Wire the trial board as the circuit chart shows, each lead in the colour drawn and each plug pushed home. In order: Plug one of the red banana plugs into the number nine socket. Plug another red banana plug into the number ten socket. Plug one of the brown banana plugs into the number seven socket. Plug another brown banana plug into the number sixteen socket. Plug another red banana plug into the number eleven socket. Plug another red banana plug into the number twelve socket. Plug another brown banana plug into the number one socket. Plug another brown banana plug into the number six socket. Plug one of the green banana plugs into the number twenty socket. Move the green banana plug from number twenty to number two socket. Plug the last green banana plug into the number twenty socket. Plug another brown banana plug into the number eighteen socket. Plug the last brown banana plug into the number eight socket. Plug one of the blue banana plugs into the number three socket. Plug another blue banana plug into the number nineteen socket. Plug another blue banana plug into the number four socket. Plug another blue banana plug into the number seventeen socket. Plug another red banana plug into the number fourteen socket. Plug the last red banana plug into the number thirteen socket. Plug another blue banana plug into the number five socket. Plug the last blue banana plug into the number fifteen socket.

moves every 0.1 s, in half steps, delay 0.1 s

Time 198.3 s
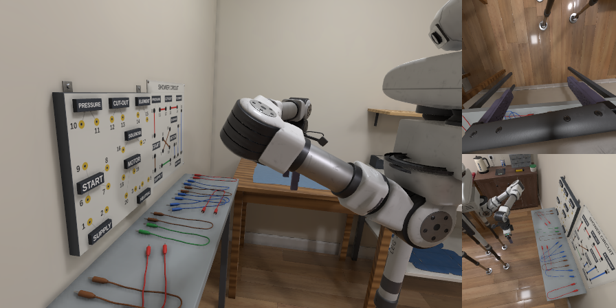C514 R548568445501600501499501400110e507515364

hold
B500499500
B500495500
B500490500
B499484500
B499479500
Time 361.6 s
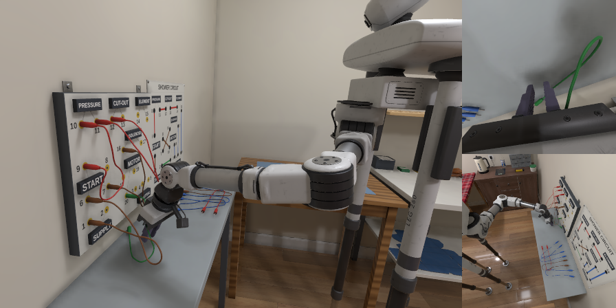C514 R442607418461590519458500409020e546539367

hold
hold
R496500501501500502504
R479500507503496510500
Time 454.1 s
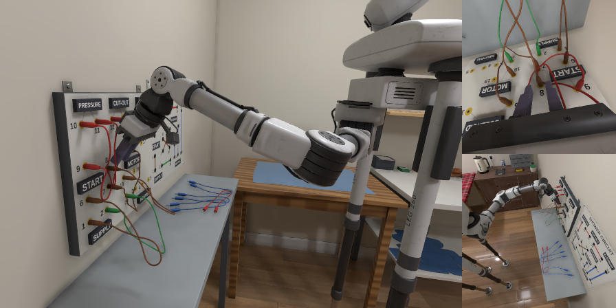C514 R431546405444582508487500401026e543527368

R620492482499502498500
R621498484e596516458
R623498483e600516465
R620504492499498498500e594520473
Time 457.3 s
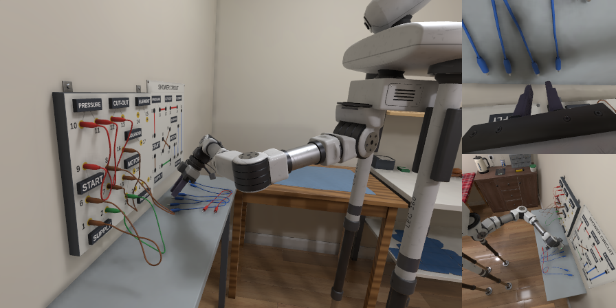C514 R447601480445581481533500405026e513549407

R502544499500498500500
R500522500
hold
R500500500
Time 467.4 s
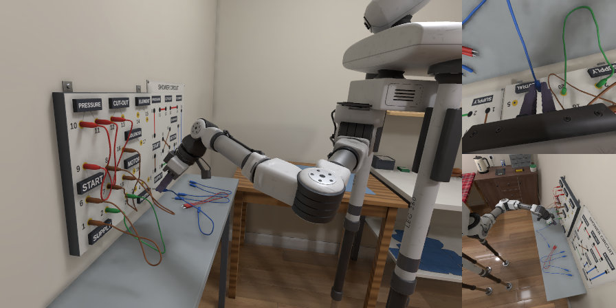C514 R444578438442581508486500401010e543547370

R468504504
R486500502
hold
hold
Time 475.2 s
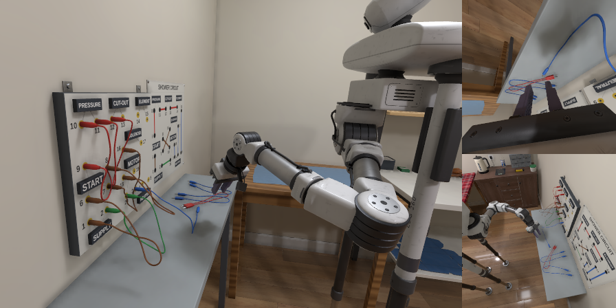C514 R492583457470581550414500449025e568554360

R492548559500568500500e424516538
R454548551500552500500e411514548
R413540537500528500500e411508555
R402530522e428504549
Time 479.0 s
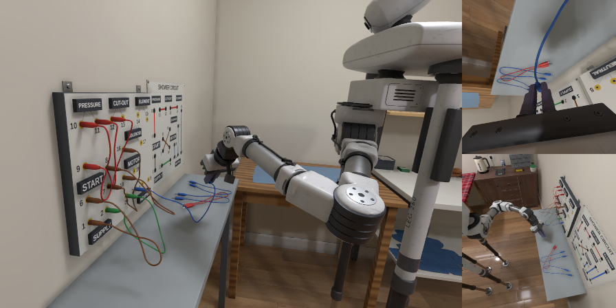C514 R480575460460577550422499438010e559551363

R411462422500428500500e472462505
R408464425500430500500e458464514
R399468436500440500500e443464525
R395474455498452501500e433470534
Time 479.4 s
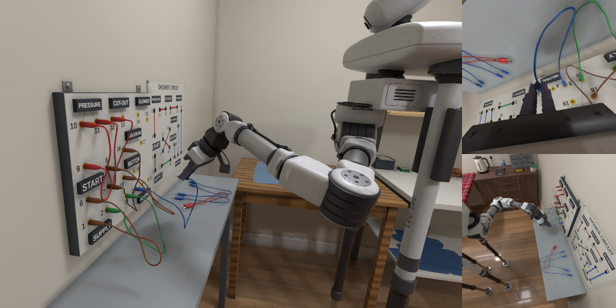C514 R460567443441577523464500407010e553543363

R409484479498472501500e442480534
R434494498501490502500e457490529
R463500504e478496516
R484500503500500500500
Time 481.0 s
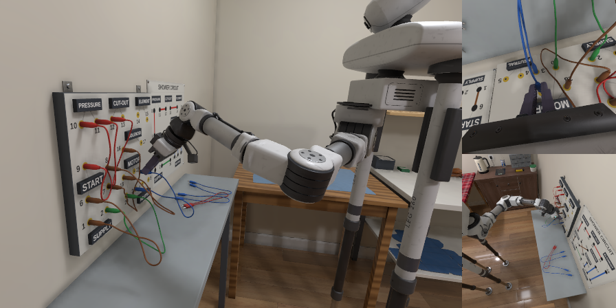C514 R435564438438578509486500401010e537538373

R490504501
R490500501
hold
hold
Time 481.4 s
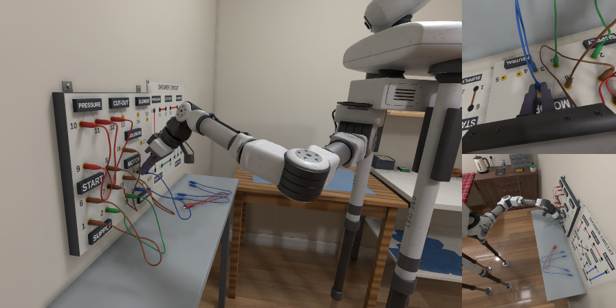C514 R432564438437578509486500401010e535538374

hold
R490500501
R482502502501500502500
R478502503502500506500
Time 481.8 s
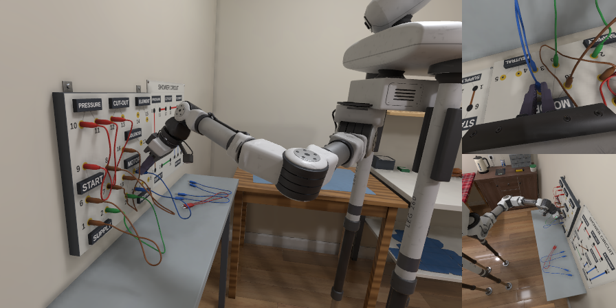C514 R431564438438578509486500401010e535538375

R478502503501500510500
R476502504500500506500e492496507
R476500504500500500500
R476502504501500504500
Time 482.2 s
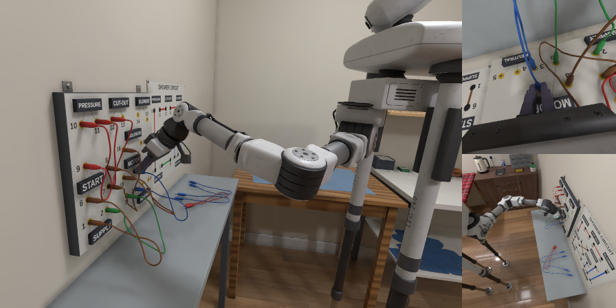C514 R430564439437577509486500401010e534538375

R475502502501500510500
R477504501502500512500
hold
hold
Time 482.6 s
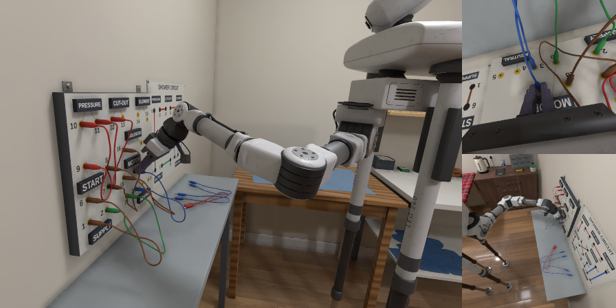C514 R430564439436576509486500401010e534538376

R484504501501500504500
R490502501500500500500
R497502499499500498500
R504502499499500498500
hold
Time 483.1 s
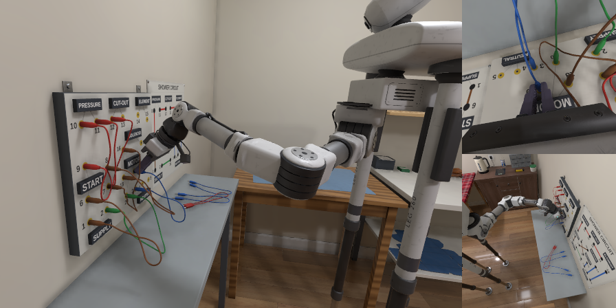C514 R430564439437577509486500401010e534537376

R504502499
hold
hold
R504502499499500498516
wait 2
R506502498
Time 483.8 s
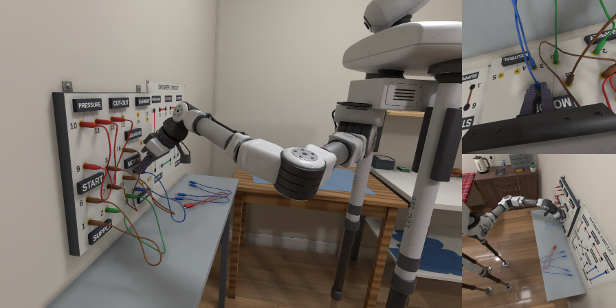C514 R430564439437577509486500401010e534538375

hold
hold
R512486498
R535462497
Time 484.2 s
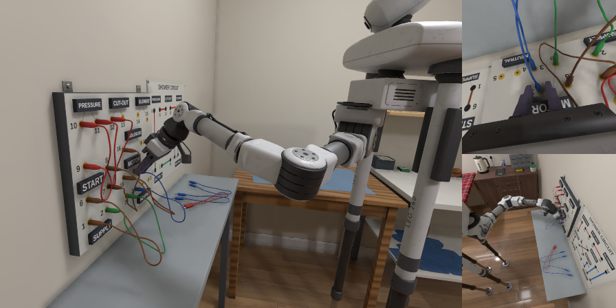C514 R430564438437577509486500401026e534538375

R565450498e532474470
R591458502e543478465
R588474530499500498500e525484479
R557490578e478484516
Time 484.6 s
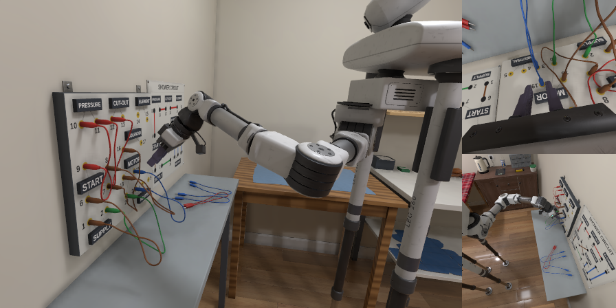C514 R443555438437577509486500401026e541533370

R531500614499500496500e440484547
R520500626e426476562
R519500622e427480572
R518500620501500497500e429484580
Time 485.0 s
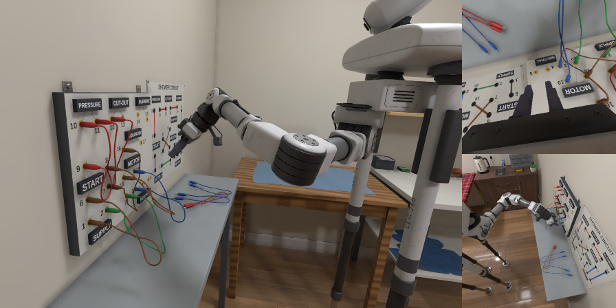C514 R452554459438578508486499401026e531529378

R516510621e434486587
R516522619e439492591
R516544606499500498500e450510584
R512568589e460524570
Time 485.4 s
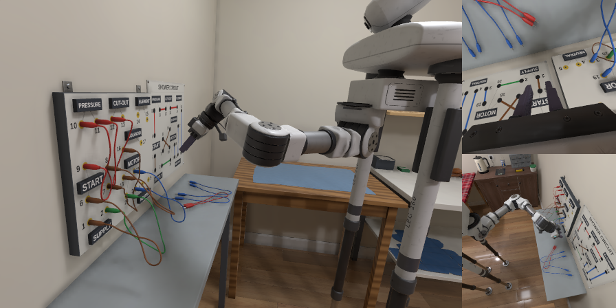C514 R456556486439579508486500401026e517527396

R508596569501500496500e475542552
R502610550e485552539
R490614535501500497500e492556532
R475612527501500497500e495552529
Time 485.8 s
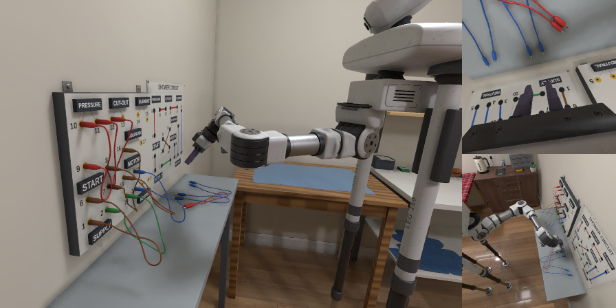C514 R458575502441581507487500401026e510535408

R466598519
R464572512500500500500
R472542505
R485516501
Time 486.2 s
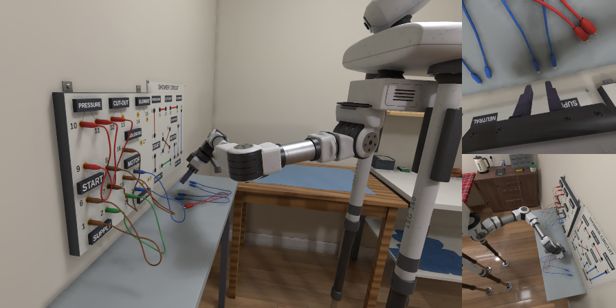C514 R451597506442581507487500401026e509545414

R496504499
hold
hold
hold
R508526498500496500500
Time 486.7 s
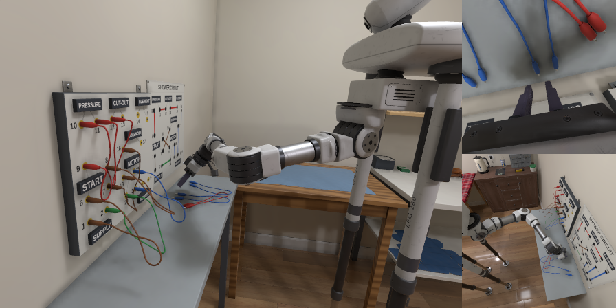C514 R450599507442581507487500401026e509546415

R511550494500494500500e505524503
R507554496500494500500e505524503
R501540497e503518503
R503524501
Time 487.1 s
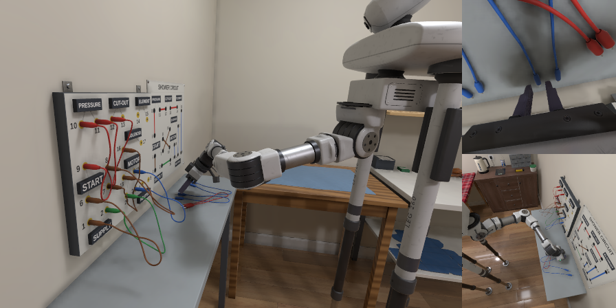C514 R451607506442581505490500400026e510550415

hold
hold
R500500500500500500474
hold
hold
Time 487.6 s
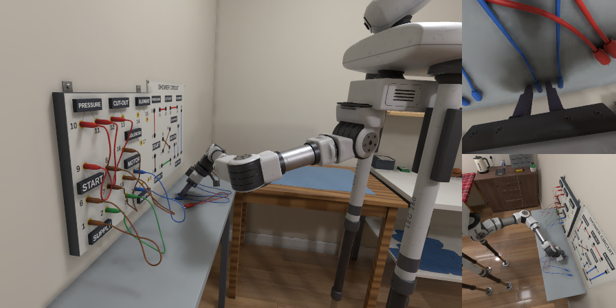C514 R451610506442581505491500400026e510552416

hold
hold
hold
hold
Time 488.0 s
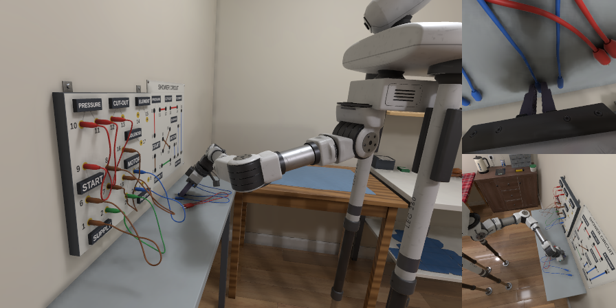C514 R451610506442581505491500400010e510552416

hold
R509470495
R518438492
R526414489500502500500e498456480
R530402488e497446478
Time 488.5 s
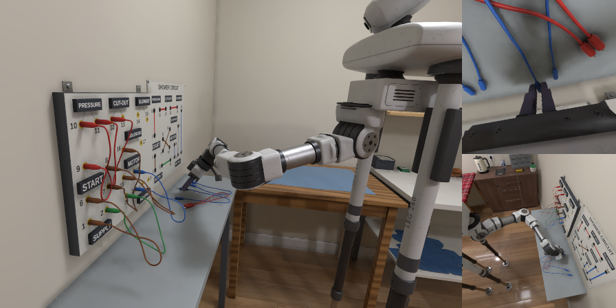C514 R454601505442581506491500400010e510549414

R532392488e498444480
R534392487e499446484
R532392488e500450487
R530392488499502498500e501450489
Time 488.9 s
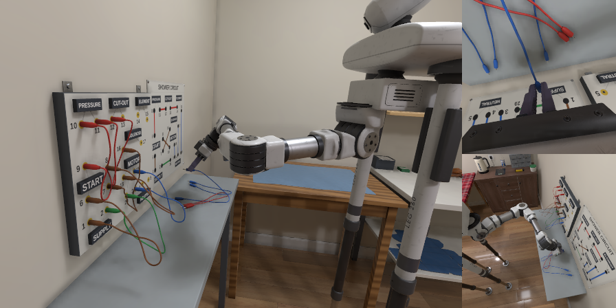C514 R461578502442581506490500401010e510538409

R525392487e501446491
R523390488
R516388491e502442499
R511390494500502500500e502440508
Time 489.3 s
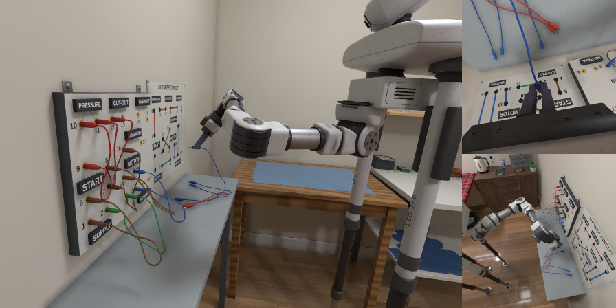C514 R466553499443582507489500401010e510526407

R504386494e503442510
R499386496e511422507
R492388496e517408507
R487386498500502500500e517418513
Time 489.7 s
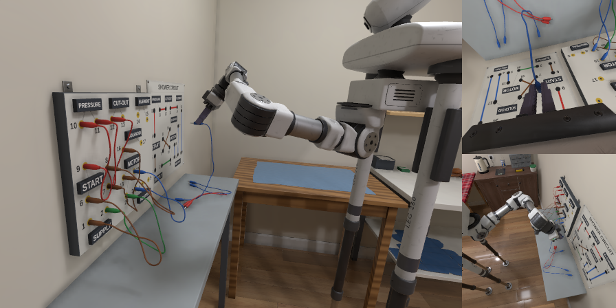C514 R466529498443582507488500401010e512512408

R485388499
R483390499
R483390499e512444530
R485392499501502502500e514444531
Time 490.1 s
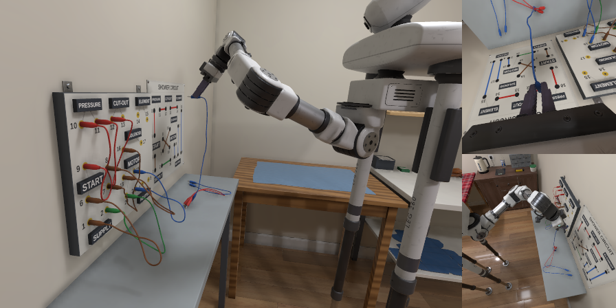C514 R463504497443582508487500401010e514497413

R489412499e513456527
R491440499e509468522
R494468500
hold
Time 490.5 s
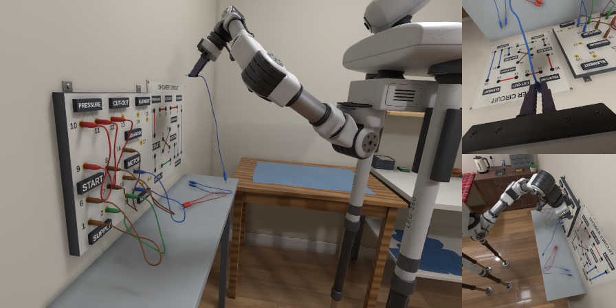C514 R460487497443582508486500401010e517487419

hold
hold
hold
hold
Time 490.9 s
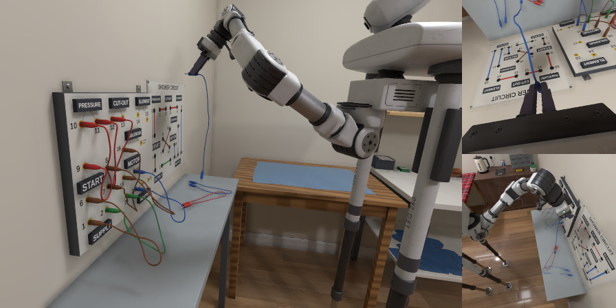C514 R460487497443581508486500401010e517486419

hold
hold
hold
hold
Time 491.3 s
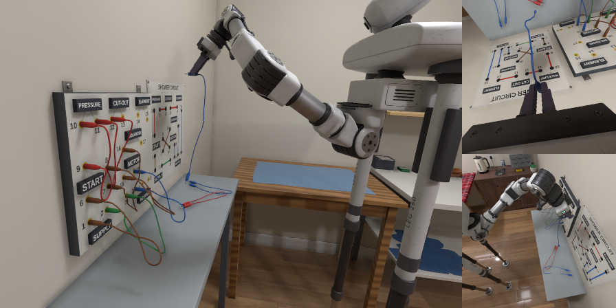C514 R460487497443582508486500401010e517486419

hold
hold
hold
hold
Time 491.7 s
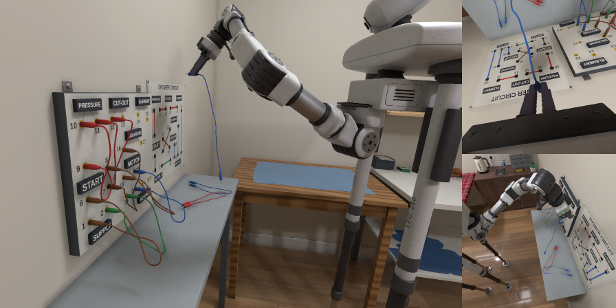C514 R460487497443582508486500401010e517487419

hold
hold
hold
hold
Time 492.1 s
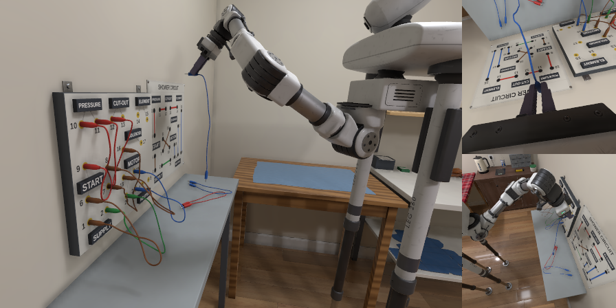C514 R460487497443582508486500401010e517487419

hold
hold
hold
hold
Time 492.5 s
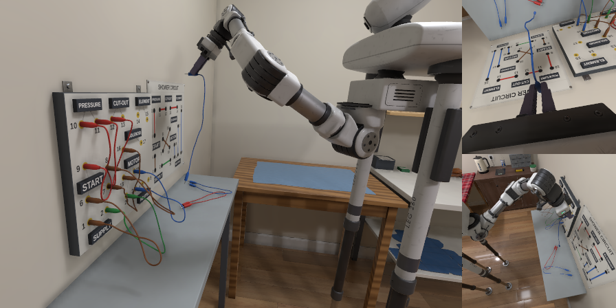C514 R460487497443582508486500401010e517487419

hold
hold
hold
hold
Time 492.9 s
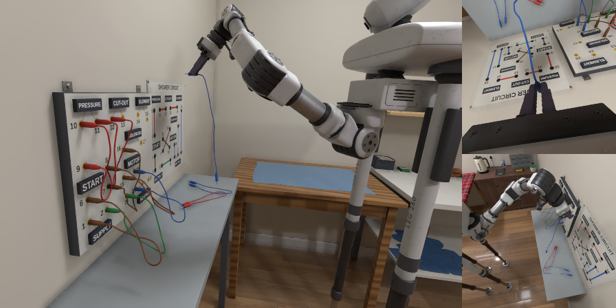C514 R460487497443582508486500401010e517487419

hold
hold
hold
hold
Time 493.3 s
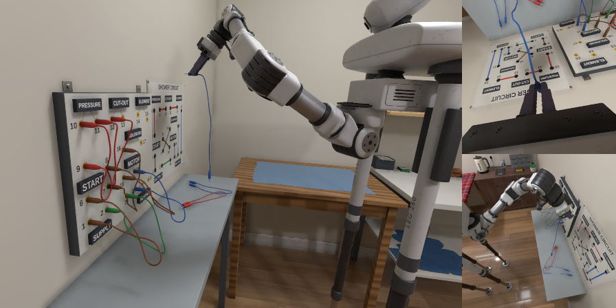C514 R460487497443582508486500401010e517487419

hold
hold
hold
hold
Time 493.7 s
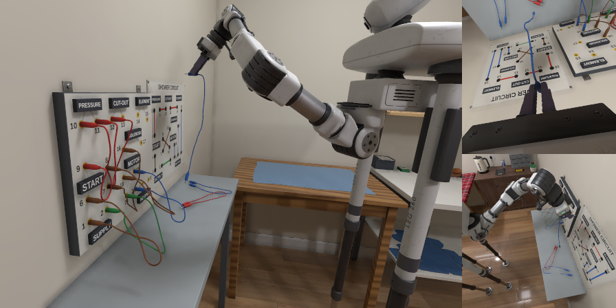C514 R460487497443582508486500401010e517487419

hold
hold
hold
hold
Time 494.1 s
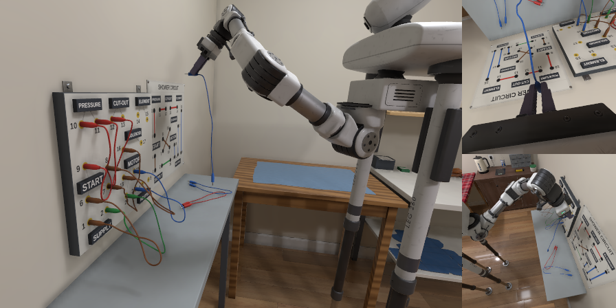C514 R460487497443582508486500401010e517487419

hold
hold
hold
hold
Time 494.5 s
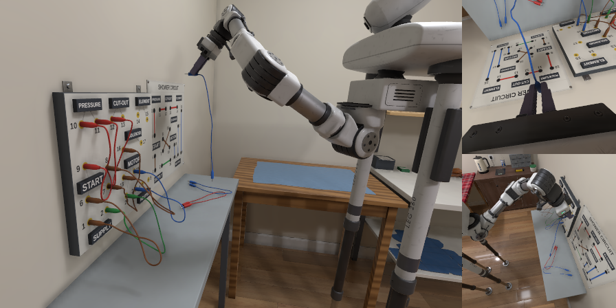C514 R460487497443582508486500401010e517487419

hold
hold
hold
hold
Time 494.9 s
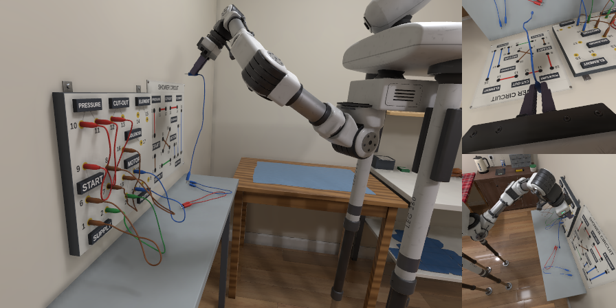C514 R460487497443582508486500401010e517487419

hold
hold
hold
hold
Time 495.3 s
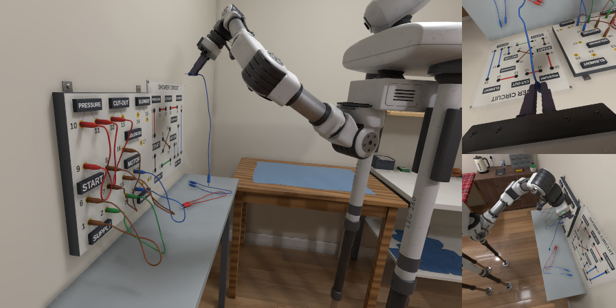C514 R460487497443582508486500401010e517487419

hold
hold
hold
hold
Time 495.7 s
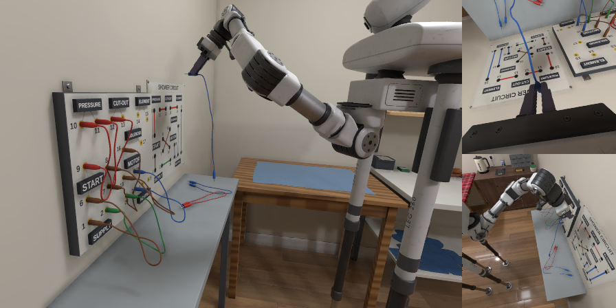C514 R460487497443582508486500401010e517487419

hold
hold
hold
hold
